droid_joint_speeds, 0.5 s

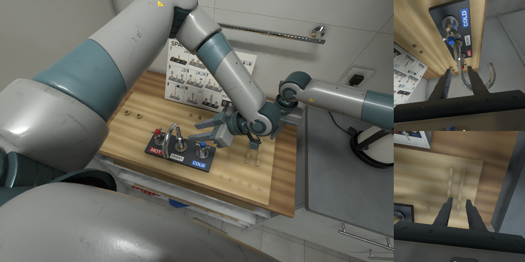R joints 79 22 -99 93 -102 77 -112, 599 -71 115, 0 0 -100, 9 -100 0, 37. L joints 95 7 -124 115 95 -103 17, 438 177 202, -1 73 -69, -100 -1 0, 45. Torso joints 827. Base. Head 24 56. Camera 121 28 739, 50 23 -83, 41 -91 0

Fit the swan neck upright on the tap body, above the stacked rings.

done
